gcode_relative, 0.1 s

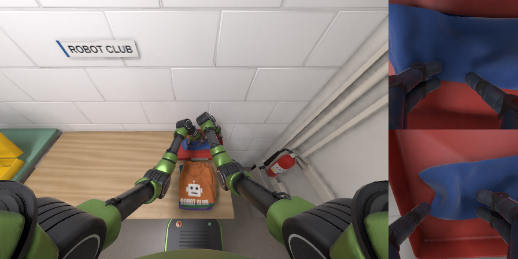R 628 -131 63, 0 -1 -100, -3 100 -1, 57, tips 0 -38 146, 12 36 146, -12 37 147. L 599 -7 41, 0 2 -100, 3 -100 -2, 29, tips 0 24 146, 12 -23 147, -12 -23 147. Base. Head 0 52. Camera 110 0 855, 61 0 -79, 0 -100 0

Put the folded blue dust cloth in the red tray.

T1 G91 G1 X0.0 Y0.0 Z0.0 A0.0 B0.0 C0.0 S56.9
T2 G91 G1 X0.3 Y-0.2 Z-3.0 A0.0 B0.0 C0.0 S29.4
